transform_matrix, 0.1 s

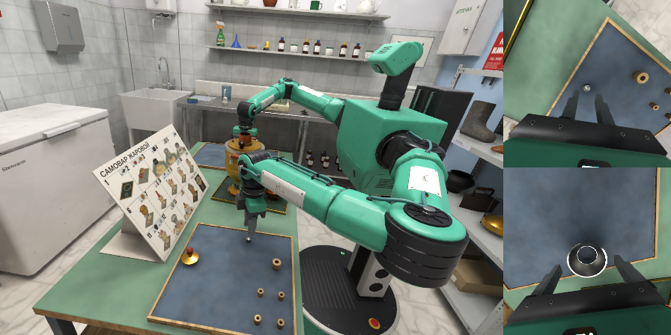R 563 -236 90, 0 0 -100, -98 21 0, 102. L 528 301 70, 0 0 -100, -28 96 0, 32. Base. Camera 557 852 541, -3 -90 -44, -100 0 8
right matrix: -0.210 -0.978 -0.002 0.563 -0.978 0.210 0.002 -0.236 -0.002 0.003 -1.000 0.090; gripper: 0.102
left matrix: -0.961 -0.276 0.000 0.528 -0.276 0.961 -0.002 0.301 0.001 -0.002 -1.000 0.070; gripper: 0.032
base: 0.000 0.000 0.000

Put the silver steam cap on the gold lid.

right matrix: -0.210 -0.978 -0.002 0.563 -0.978 0.210 0.002 -0.236 -0.002 0.002 -1.000 0.089
left matrix: -0.961 -0.277 0.002 0.528 -0.277 0.961 -0.003 0.301 -0.001 -0.003 -1.000 0.054
